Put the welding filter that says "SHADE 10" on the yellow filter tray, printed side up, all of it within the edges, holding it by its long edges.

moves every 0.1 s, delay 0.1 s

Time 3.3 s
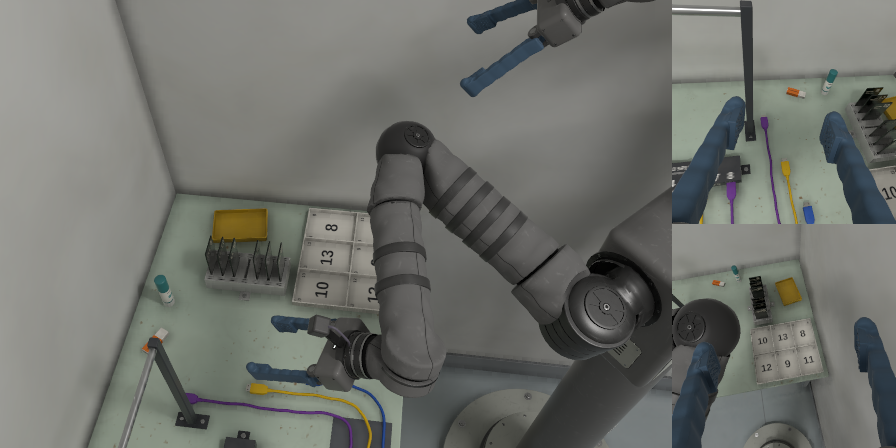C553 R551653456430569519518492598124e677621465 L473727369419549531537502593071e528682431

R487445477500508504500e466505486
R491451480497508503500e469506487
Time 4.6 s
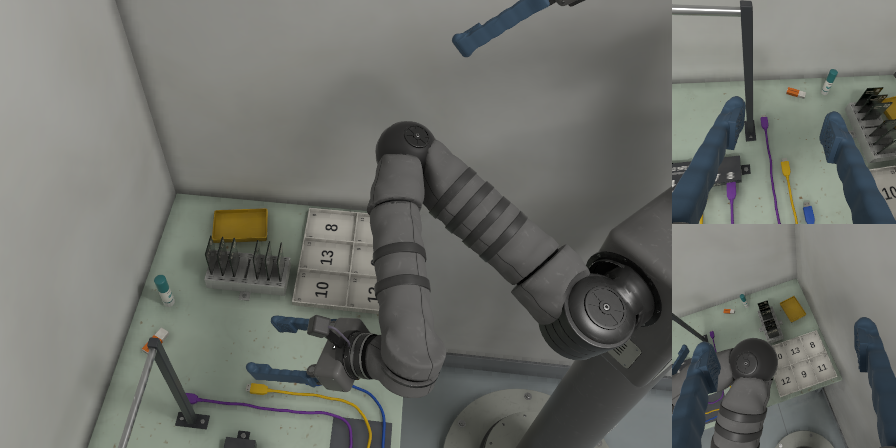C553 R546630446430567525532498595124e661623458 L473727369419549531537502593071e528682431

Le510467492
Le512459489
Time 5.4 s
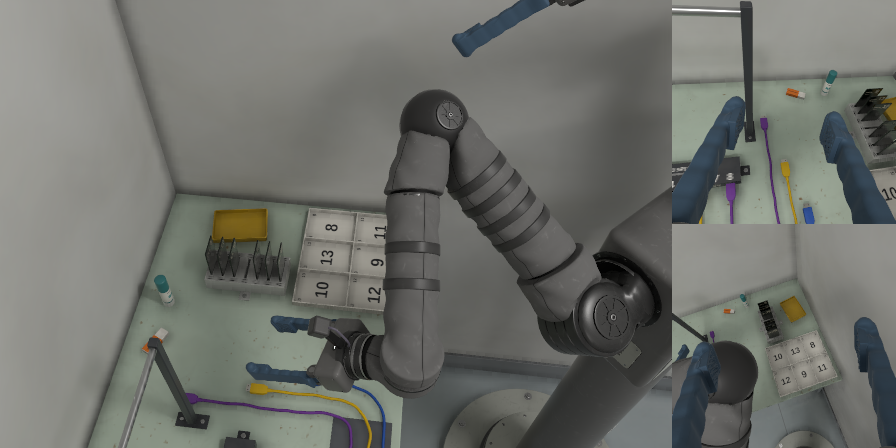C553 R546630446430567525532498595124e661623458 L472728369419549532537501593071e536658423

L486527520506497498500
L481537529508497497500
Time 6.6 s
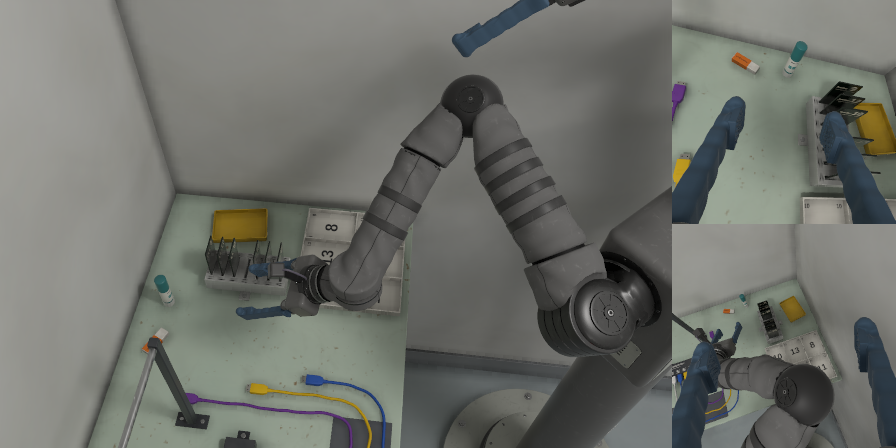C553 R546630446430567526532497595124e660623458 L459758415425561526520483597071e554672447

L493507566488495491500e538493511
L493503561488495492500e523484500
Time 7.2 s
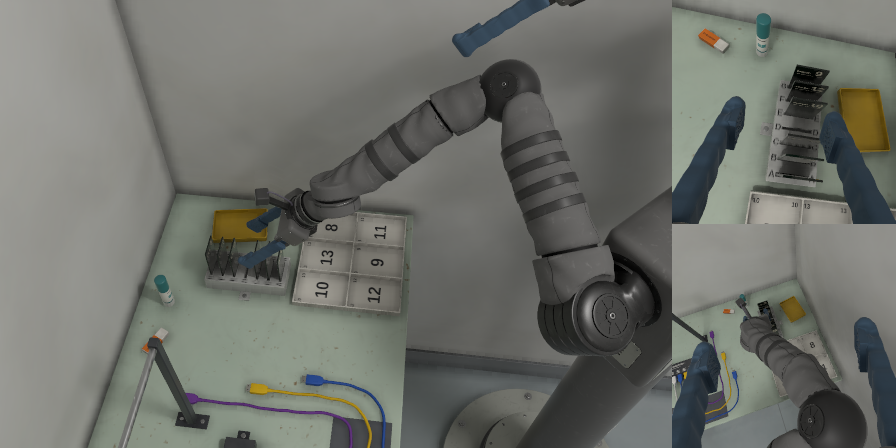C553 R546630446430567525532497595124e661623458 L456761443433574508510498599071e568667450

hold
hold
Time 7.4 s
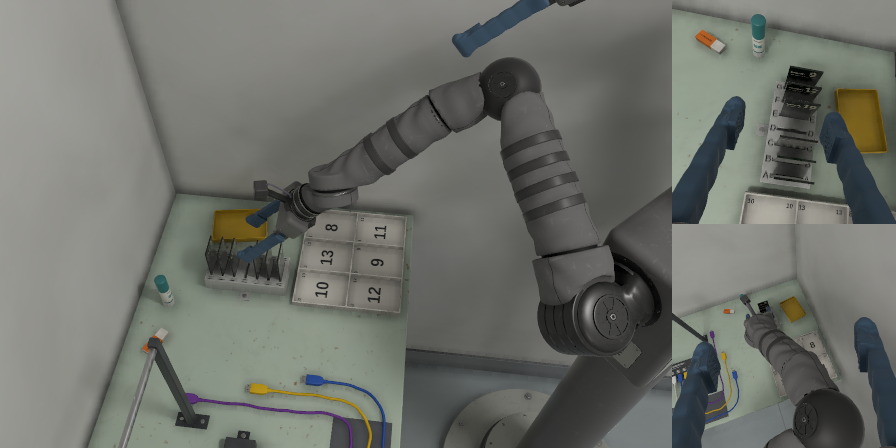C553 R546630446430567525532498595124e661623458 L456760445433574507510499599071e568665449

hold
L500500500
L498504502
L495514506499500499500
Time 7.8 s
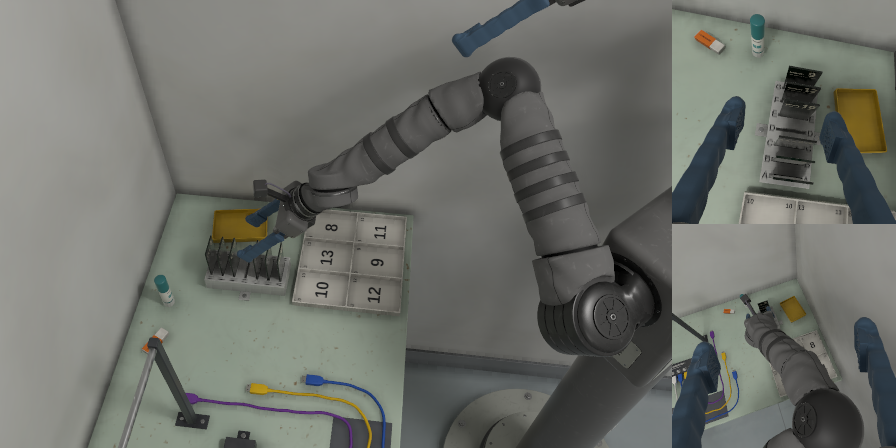C553 R546630446430567525532498595124e661623458 L455760445433574507510500599071e568665449

L490527512499500497500
L485540517499500496500
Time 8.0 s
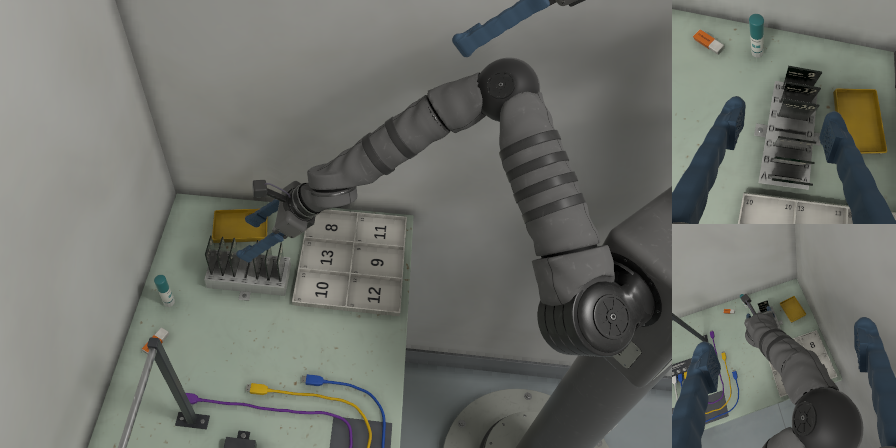C553 R546630446430567525532498595124e661623458 L455762446434574507511500599071e567666449

L482545519500500496500
L480544517e473536505
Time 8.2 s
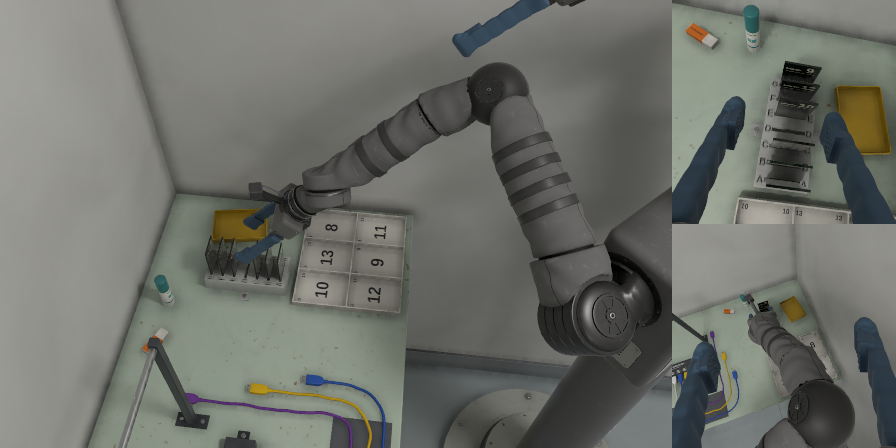C553 R546630446430567525532498595124e661623458 L453767448435576507510500599071e562668449

L481537513500500498500e481539508
L482530509
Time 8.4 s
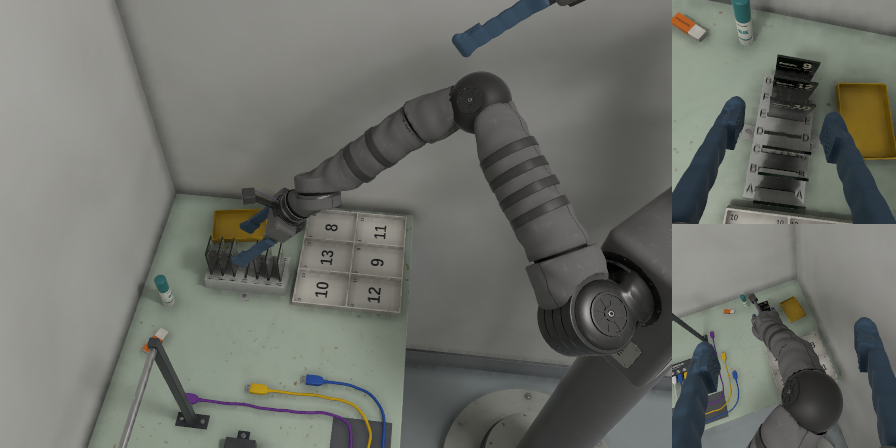C553 R546630446430567525532498595124e661623458 L450775451437577506510500599071e557673449

L485521505
hold
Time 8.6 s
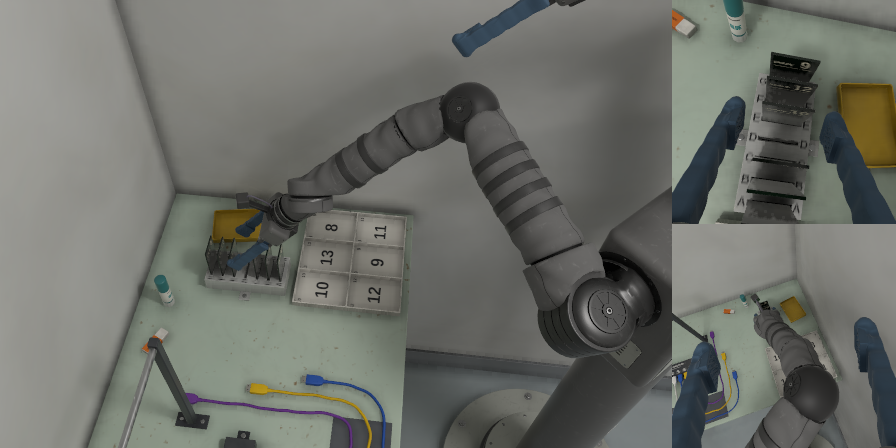C553 R546630446430567525532498595124e661623458 L447781453438578506510500599071e554680450

L495505501
hold
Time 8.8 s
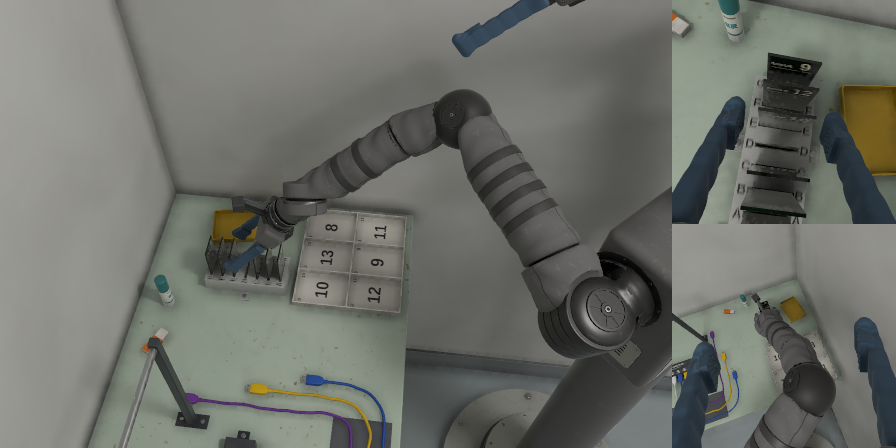C553 R546630446430567525532498595124e661623458 L445783453438578506510500599071e552683450

hold
hold
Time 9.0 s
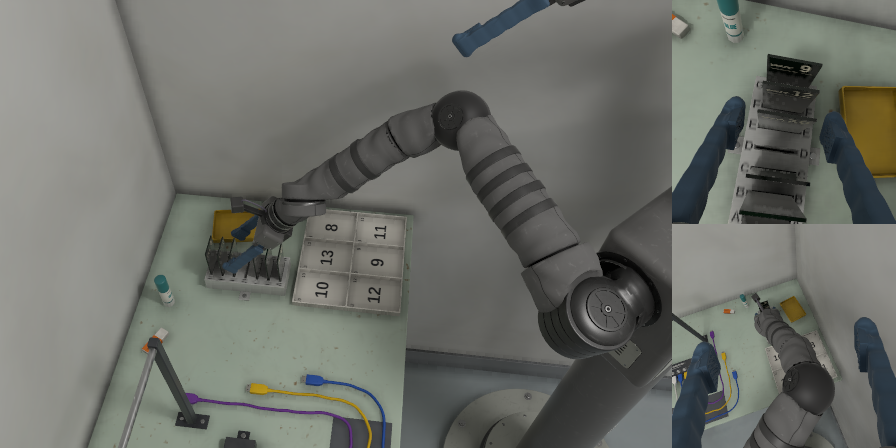C553 R546630446430567525532498595124e661623458 L444784453438578506510500599071e552683450

L500500500500500500473
hold
hold
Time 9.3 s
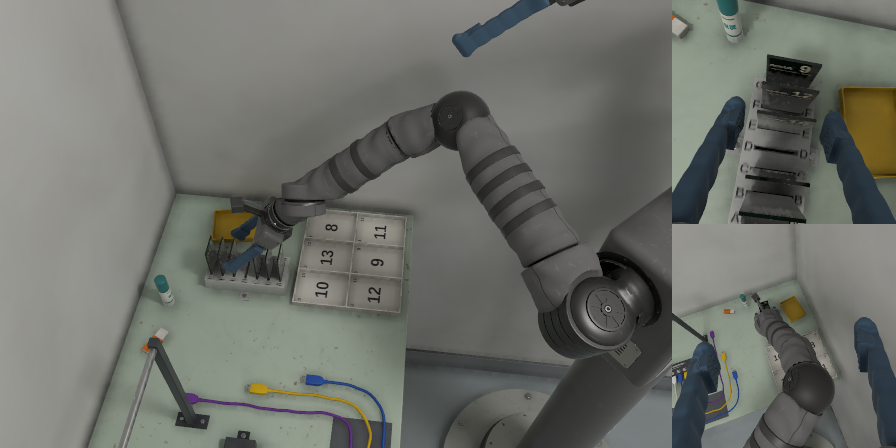C553 R546630446430567525532498595124e661623458 L444784453438578506510500599071e552683450

hold
hold
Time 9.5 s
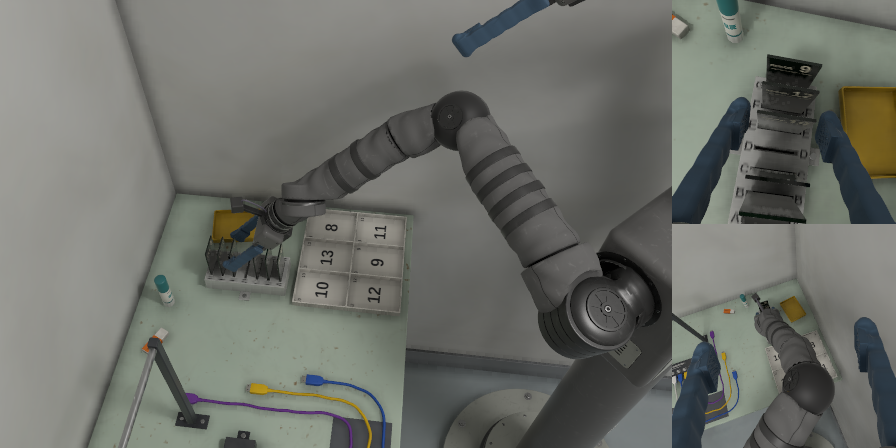C553 R546630446430567525532498595124e661623458 L444784453438578506510500599062e552683450

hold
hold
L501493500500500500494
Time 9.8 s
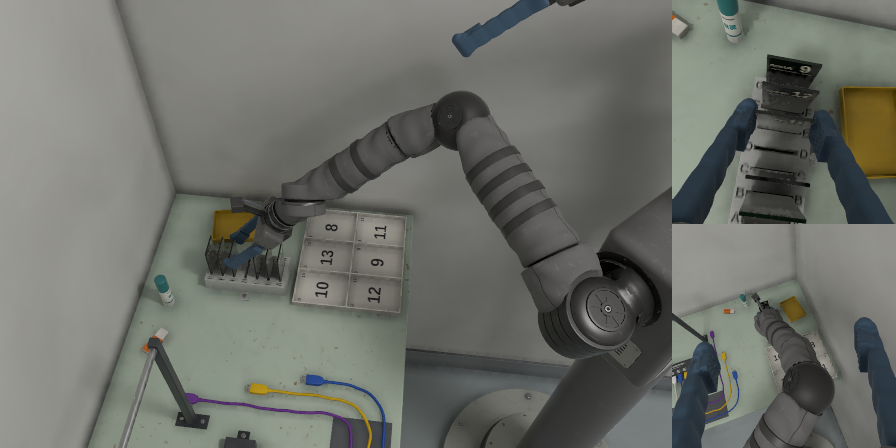C553 R546630446430567525532498595124e661623458 L444784453438578506510500599050e552683450

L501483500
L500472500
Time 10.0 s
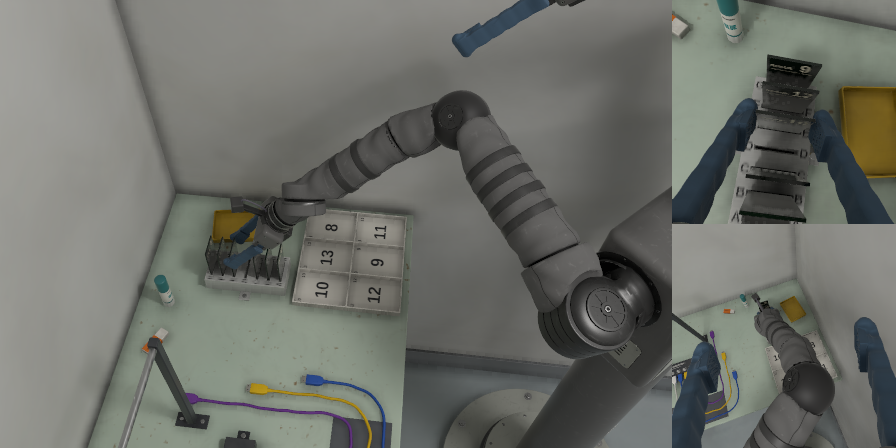C553 R546630446430567525532498595124e661623458 L444783453438578506510500599049e552683450

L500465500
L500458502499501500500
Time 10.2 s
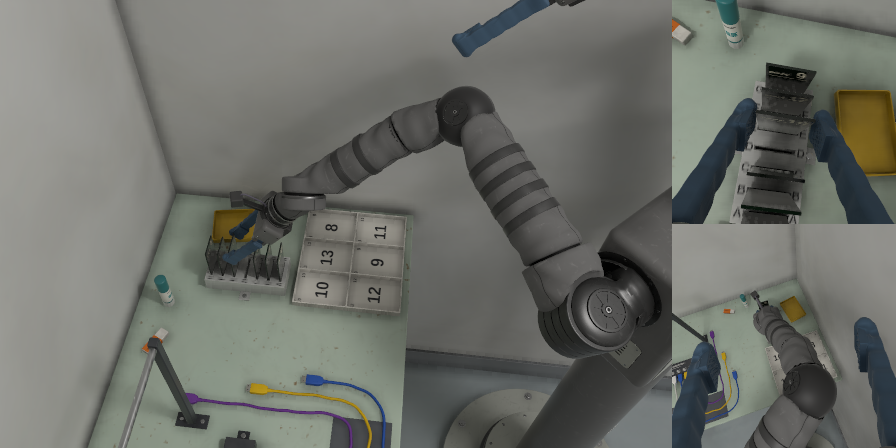C553 R546630446430567525532498595124e661623458 L444778454437578507511500599051e553680450

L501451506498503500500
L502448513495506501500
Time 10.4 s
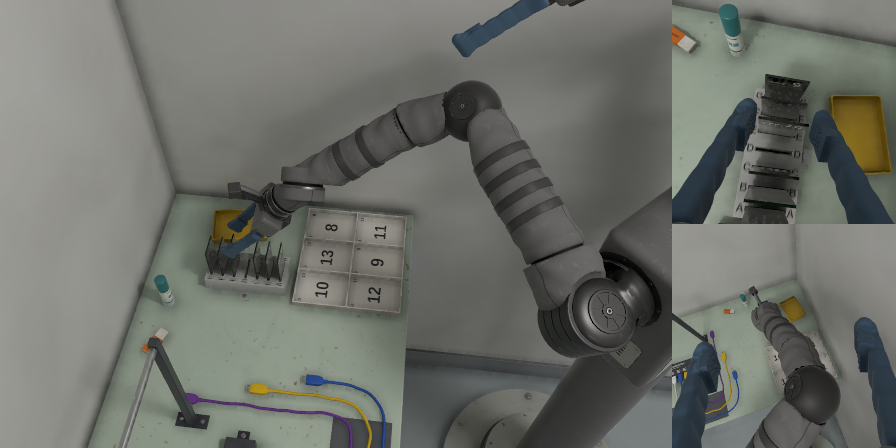C553 R546630446430567525532498595124e661623458 L444771454438578507511500599045e555677450

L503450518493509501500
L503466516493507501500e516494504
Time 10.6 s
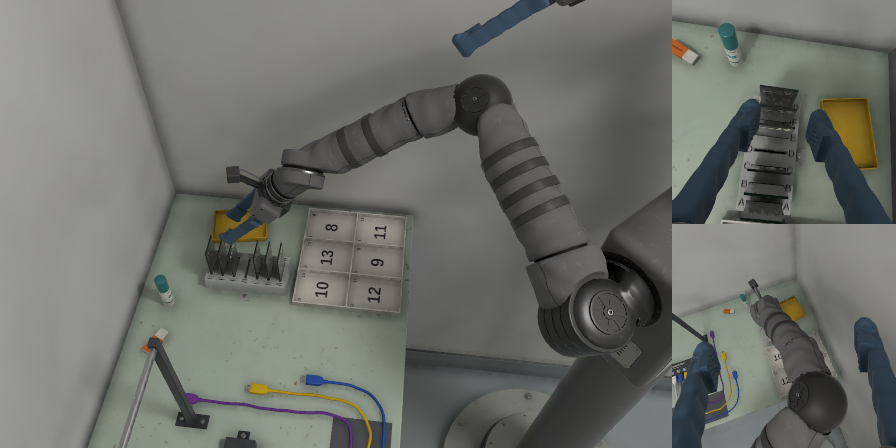C553 R546630446430567525532498595124e661623458 L445762456437578507515503599044e559674450

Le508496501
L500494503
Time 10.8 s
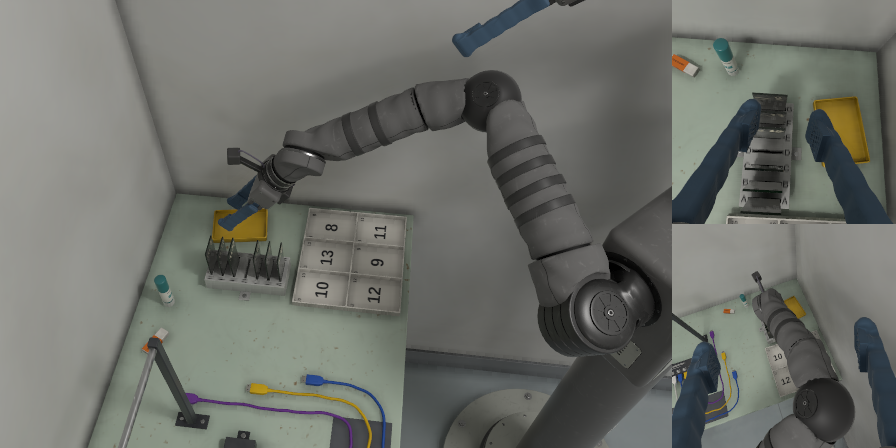C553 R546630446430567525532498595124e661623458 L445757459437578507519507598044e562673451

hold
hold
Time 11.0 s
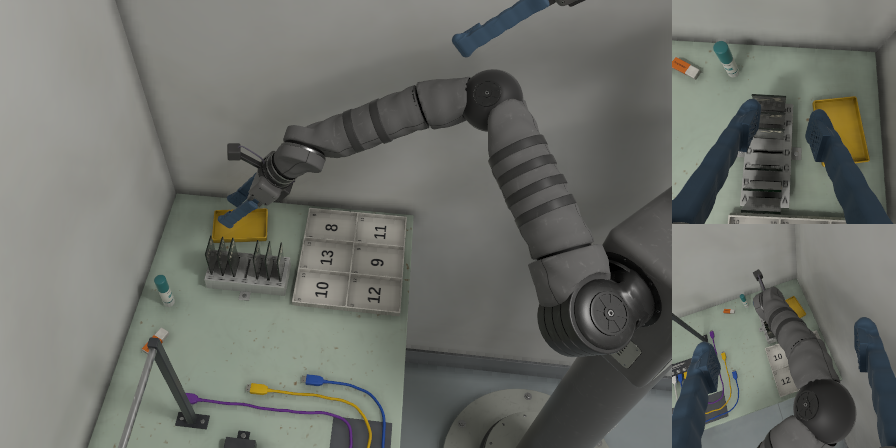C553 R546630446430567525532498595124e661623458 L445756459437578506519508598044e563673451

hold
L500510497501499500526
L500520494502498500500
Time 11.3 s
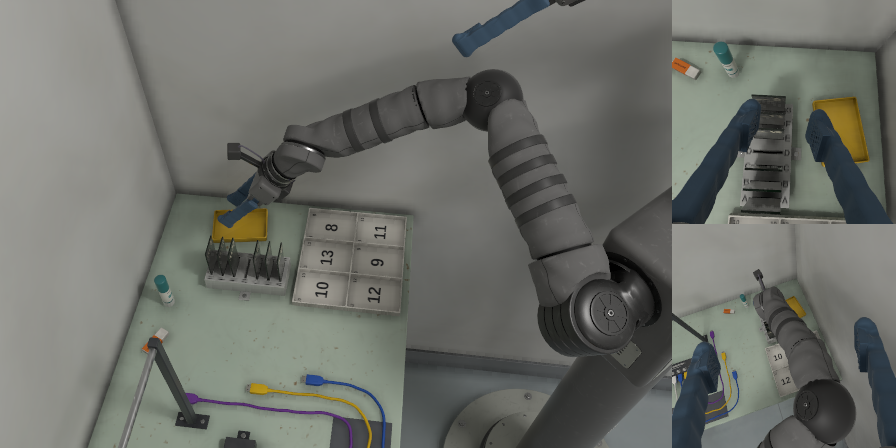C553 R546630446430567525532498595124e661623458 L445756459437578506519508598044e563673451

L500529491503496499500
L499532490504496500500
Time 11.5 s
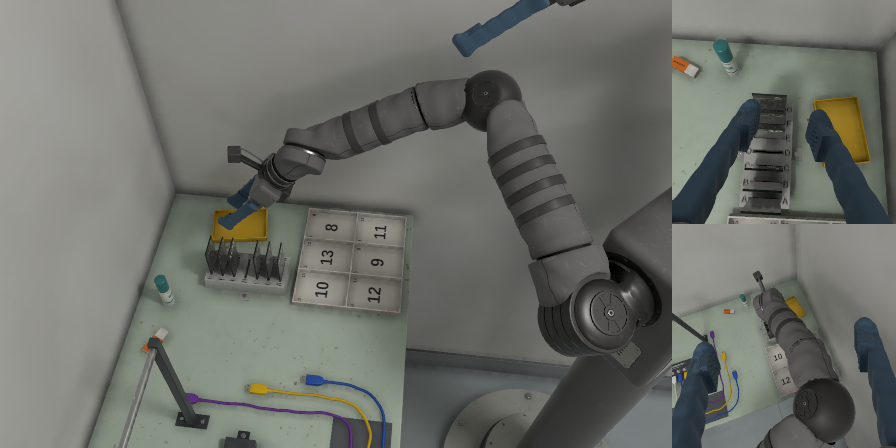C553 R546630446430567525532498595124e661623458 L445757459437578506519508598044e562673451

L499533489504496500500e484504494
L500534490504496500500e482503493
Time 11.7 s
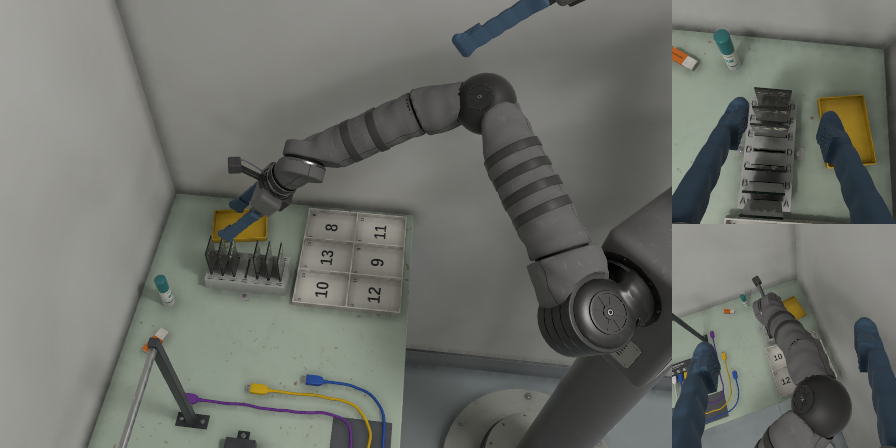C553 R546630446430567525532498595124e661623458 L445762457437578506517506598065e560675451

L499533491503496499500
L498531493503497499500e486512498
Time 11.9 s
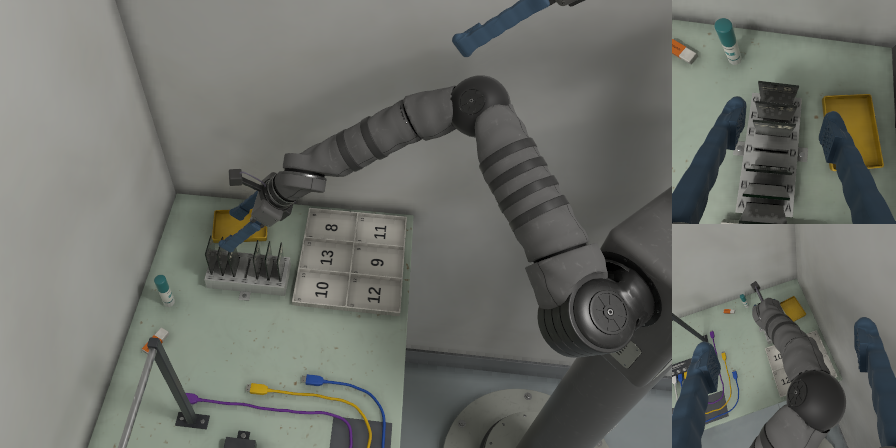C553 R546630446430567525532498595124e661623458 L445769455437577507514503599070e557675450

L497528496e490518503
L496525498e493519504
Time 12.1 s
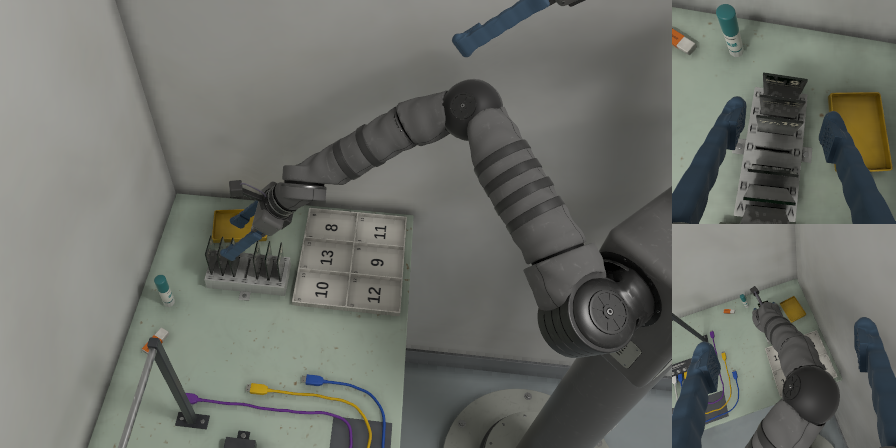C553 R546630446430567525532498595124e661623458 L445774454437578507512501599070e555677449

L496523500
L495520500
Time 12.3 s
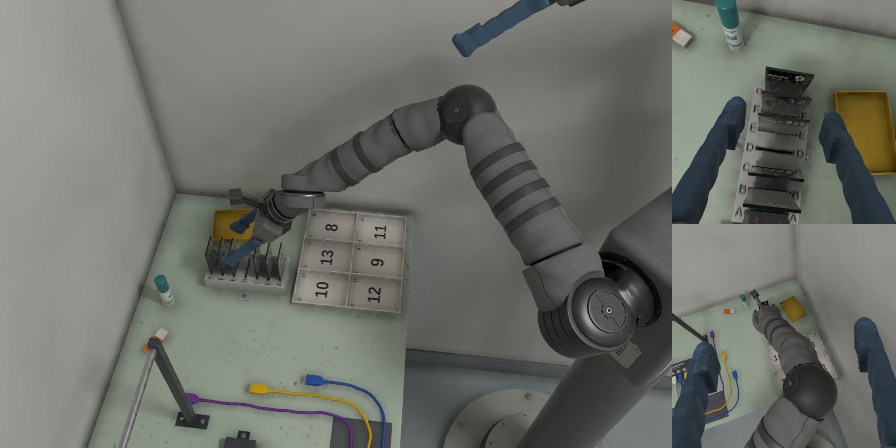C553 R546630446430567525532498595124e661623458 L444778453438578507511500599070e553680450

L497513500
L498507500
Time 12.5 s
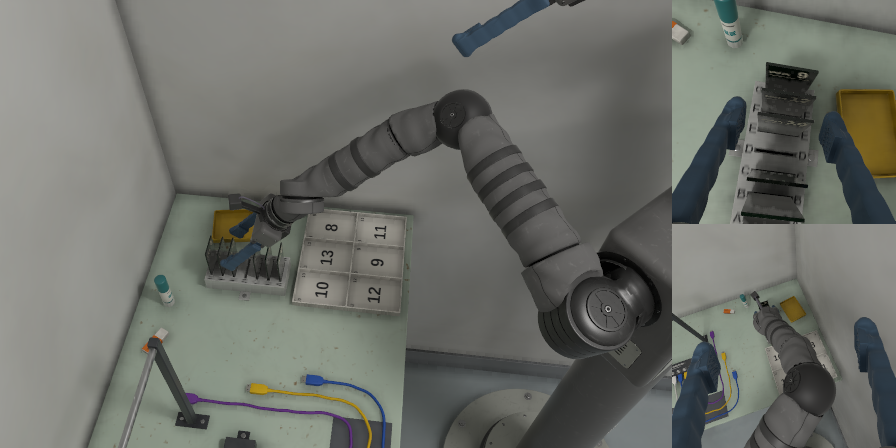C553 R546630446430567525532498595124e661623458 L443781453438578507511500599070e552683450

hold
hold
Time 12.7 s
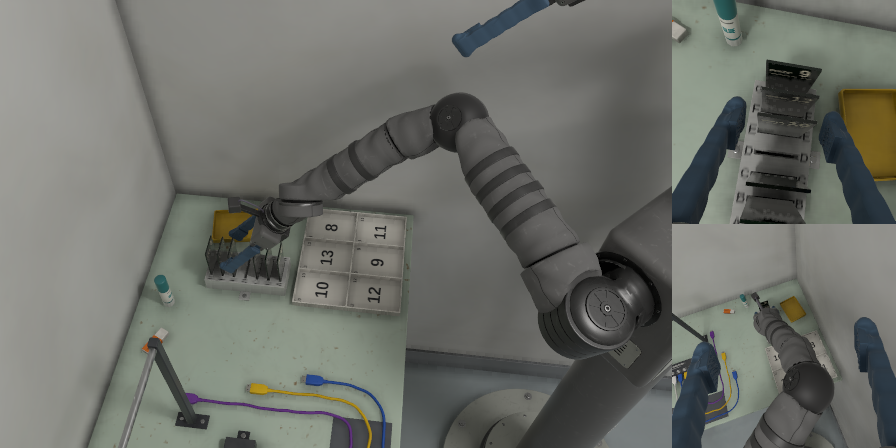C553 R546630446430567525532498595124e661623458 L443784453438578507511500599070e551684450

hold
L500500500500500500472
hold
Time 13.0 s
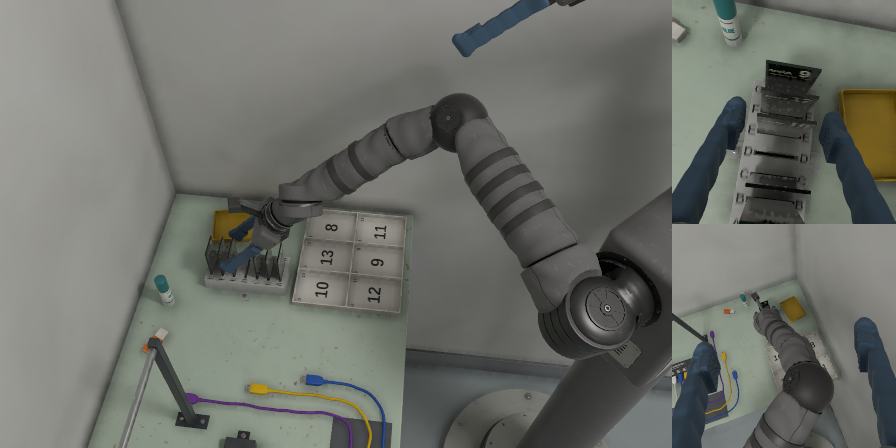C553 R546630446430567525532498595124e661623458 L443784453438578507511500599070e551684450

hold
hold
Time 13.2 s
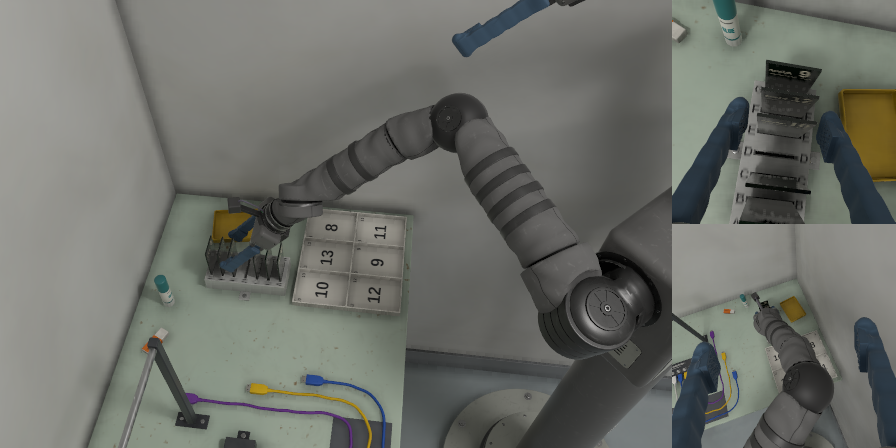C553 R546630446430567525532498595124e661623458 L443784453438578507511500599054e551684450

hold
hold
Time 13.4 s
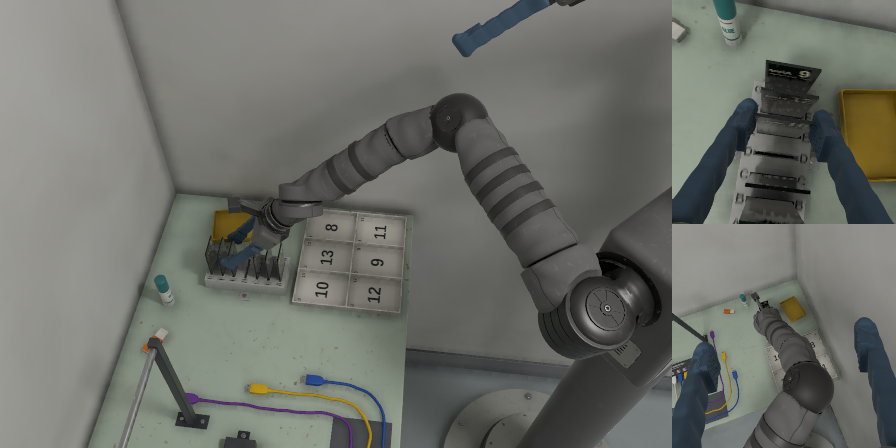C553 R546630446430567525532498595124e661623458 L443784453438578507511500599049e551684450

L500500500500500500491
hold
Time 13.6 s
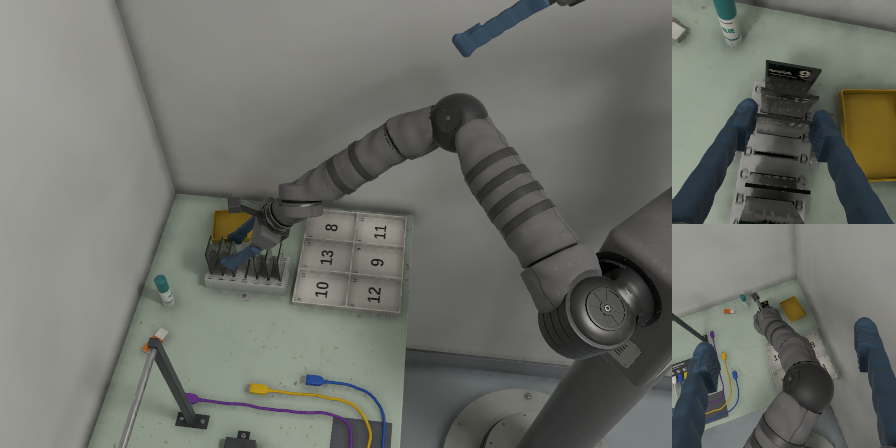C553 R546630446430567525532498595124e661623458 L443784453438578507511500599049e551684450

hold
L500491500
L501481500
